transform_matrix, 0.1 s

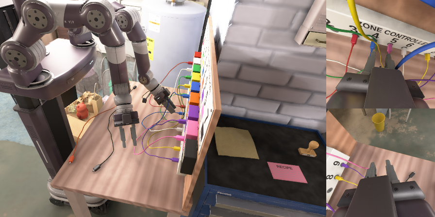R 441 -255 173, 32 -63 -70, -89 -46 0, 30. L 576 76 114, 71 -11 -70, 0 -99 15, 30. Base. Camera 607 -734 769, -8 77 -63, 98 17 8
right matrix: 0.324 -0.888 0.325 0.441 -0.626 -0.459 -0.631 -0.255 0.709 0.001 -0.705 0.173; gripper: 0.030
left matrix: 0.707 -0.001 0.708 0.576 0.104 -0.989 -0.106 0.076 0.700 0.148 -0.699 0.114; gripper: 0.030
base: 0.000 0.000 0.000

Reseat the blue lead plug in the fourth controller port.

right matrix: 0.223 -0.949 0.221 0.421 -0.669 -0.314 -0.674 -0.259 0.709 0.002 -0.705 0.156
left matrix: 0.703 -0.002 0.711 0.576 0.128 -0.983 -0.129 0.086 0.700 0.182 -0.691 0.114
